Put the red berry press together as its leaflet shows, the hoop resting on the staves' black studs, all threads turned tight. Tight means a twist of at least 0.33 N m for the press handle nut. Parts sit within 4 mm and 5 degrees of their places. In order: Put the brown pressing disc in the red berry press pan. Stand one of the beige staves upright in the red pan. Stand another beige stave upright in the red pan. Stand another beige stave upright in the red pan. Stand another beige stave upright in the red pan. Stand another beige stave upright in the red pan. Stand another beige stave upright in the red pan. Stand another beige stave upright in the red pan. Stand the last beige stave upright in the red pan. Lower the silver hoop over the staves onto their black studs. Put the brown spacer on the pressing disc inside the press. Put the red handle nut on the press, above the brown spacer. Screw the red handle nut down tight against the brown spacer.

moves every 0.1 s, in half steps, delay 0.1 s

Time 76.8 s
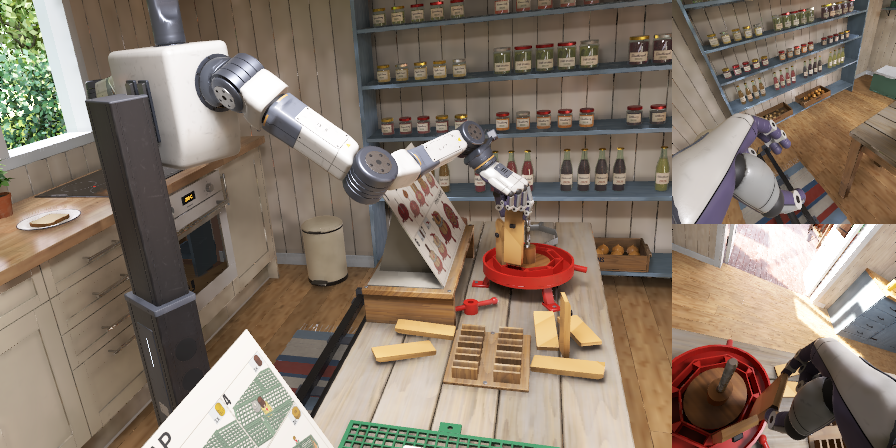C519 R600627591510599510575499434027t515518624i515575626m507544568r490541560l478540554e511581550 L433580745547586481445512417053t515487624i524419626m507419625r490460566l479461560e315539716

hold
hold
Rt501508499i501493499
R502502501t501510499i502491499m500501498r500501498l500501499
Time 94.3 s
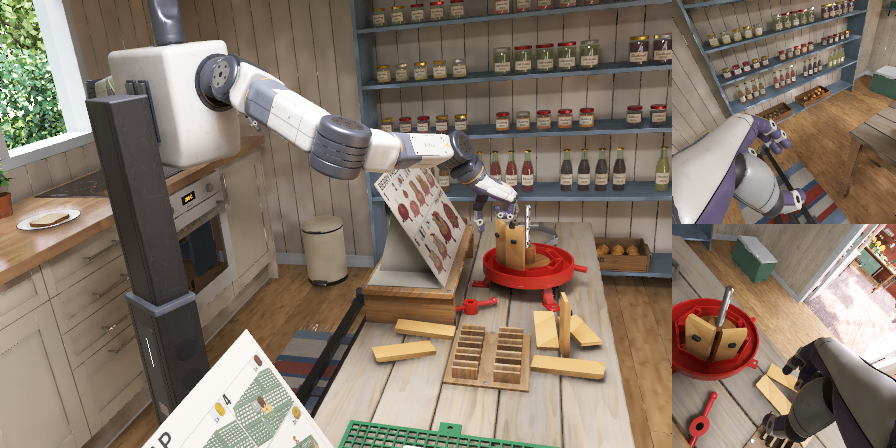C519 R581623565499600507600500507037t515511624i515582626m506544574r490541566l478539559e497555506 L433580745547586481445512417053t515487624i524419626m507419625r490460566l479461560e315539716

R462498454496460499500e448498467
R459500458496460499500e443516474
R456504459496460499500e436534482
R455506463496460499500e437542488
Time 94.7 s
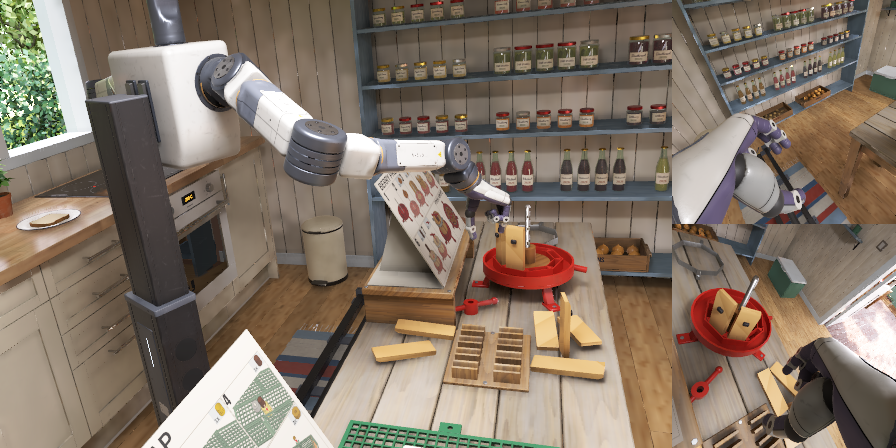C519 R573622555499600504594500535037t515511624i515582626m506544574r490541566l478539559e485555499 L433580745547586481445512417053t515487624i524419626m507419625r490460566l479461560e315539716

R453512464494460498500e442538492
R448516467495460496500e442538496
R445520468495460496500e444534499
R442524471497460497500e451522497
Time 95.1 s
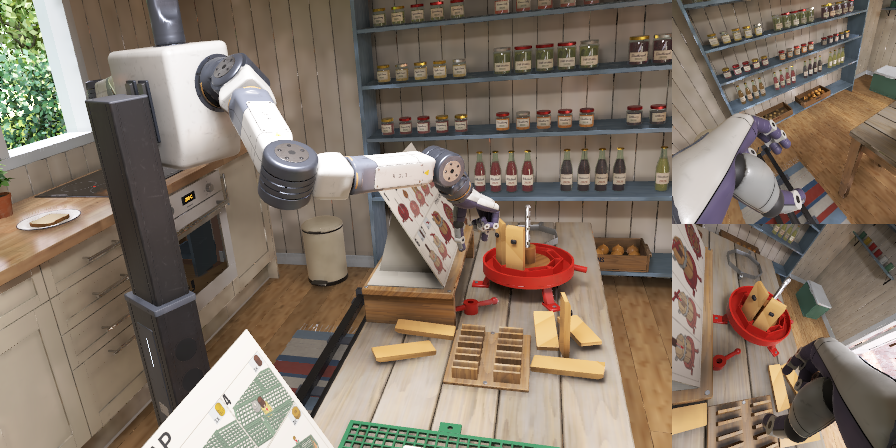C519 R563624547500600500580500560037t515511624i515582626m506544574r490541566l478539559e472564496 L433580745547586481445512417053t515487624i524419626m507419625r490460566l479461560e315539716

R440530472497460497500e453520498
R436534476497460497500e448532506
R433540479495460496500e447532508
R428546481495458494500e450520505
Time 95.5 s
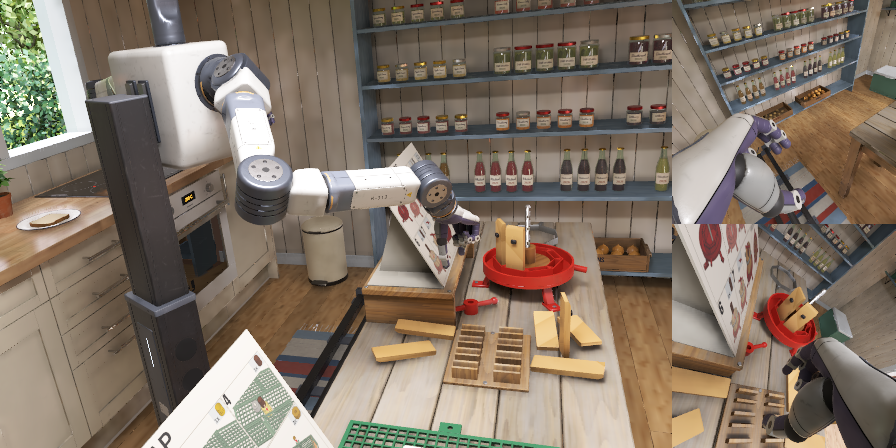C519 R551630542503600498560500580037t515511624i515582626m506544574r490541566l478539559e461569496 L433580745547586481445512417053t515487624i524419626m507419625r490460566l479461560e315539716

R423554484497460495500e451510501
R418560487497460495500
R417564490497460495500
R415566490498460493500
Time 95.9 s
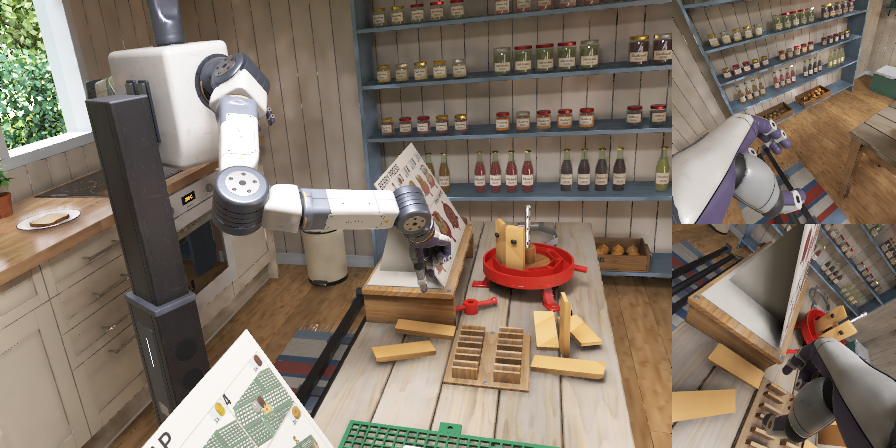C519 R535641538507600497534500594037t515511624i515582626m506544574r490541566l478539559e450573497 L433580745547586481445512417053t515487624i524419626m507419625r490460566l479461560e315539716

R413568491498460493500
R414566492500460494500
R417566490500460494500
R423564490500464494500
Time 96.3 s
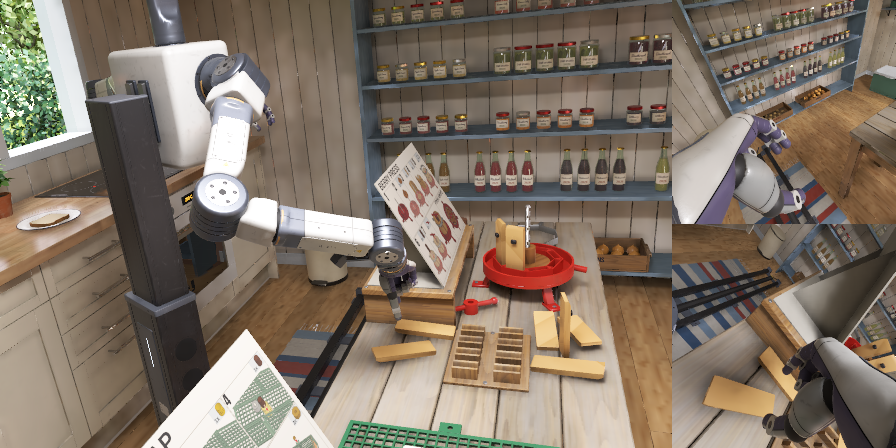C519 R517655536513599499506500600037t515511624i515582626m506544574r490541566l478539559e440575499 L433580745547586481445512417053t515487624i524419626m507419625r490460566l479461560e315539716

R446558493499470496500
R468548496501478498500
R485530500501488498500
R496512499
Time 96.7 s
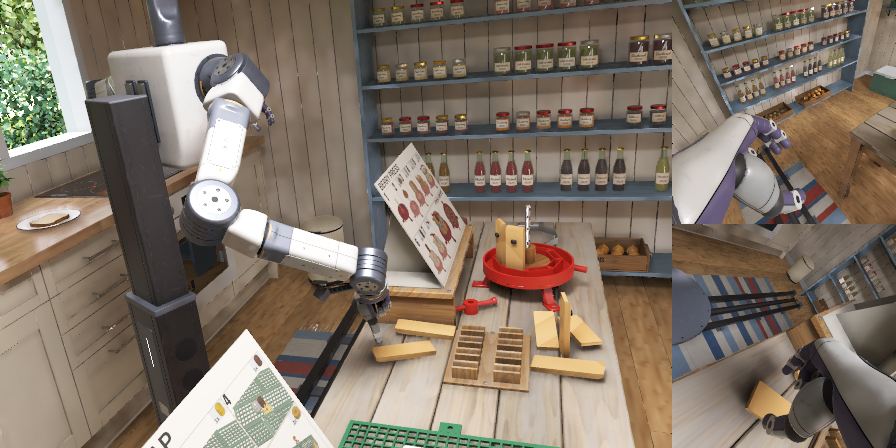C519 R505667535516599503484500599037t515511624i515582626m506544574r490541566l478539559e436578502 L433580745547586481445512417053t515487624i524419626m507419625r490460566l479461560e315539716

R502502501500498500500
hold
hold
hold
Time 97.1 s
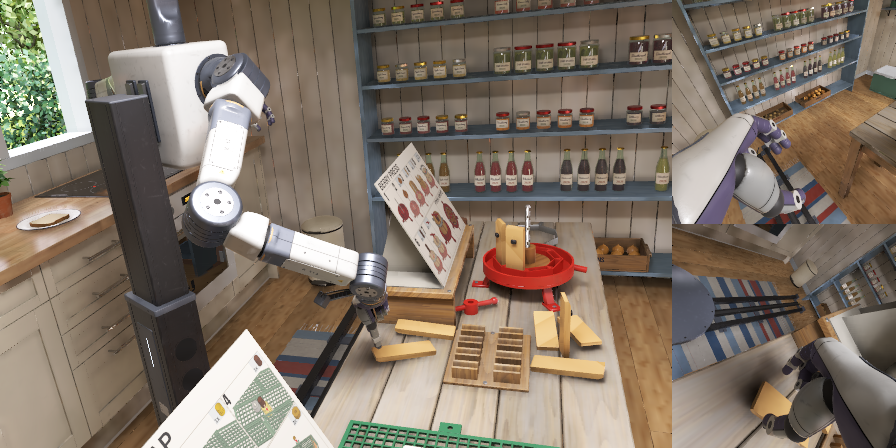C519 R505668535517599503481500598037t515511624i515582626m506544574r490541566l478539559e436579502 L433580745547586481445512417053t515487624i524419626m507419625r490460566l479461560e315539716

Re484526524
Re469556553
R500500500e466572573
Re475570580
